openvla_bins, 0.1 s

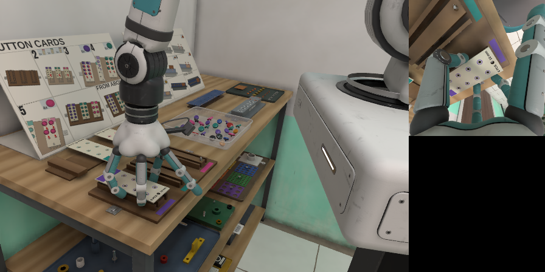R -127 104 613, -8 91 40, -44 33 -84, 63, tips 0 -39 147, 109 -35 133, 23 32 147, -23 32 147, -109 -35 133. Base. Camera 393, 8 -91 -41

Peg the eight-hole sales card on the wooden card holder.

128 129 129 128 128 128 77 128 128 128 128 128 128 128 128 128 128 128 128 128 128 128 128 128 128
